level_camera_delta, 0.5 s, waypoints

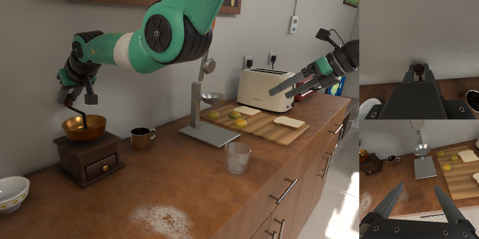R 291 171 643, -58 64 51, 78 24 58, 80. L -323 198 655, -56 64 53, 69 0 73, 24. Base. Camera 398, 0 37 93, 100 -1 0

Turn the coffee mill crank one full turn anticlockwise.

R500500500500500500500 L484500414500500500499 B500500500
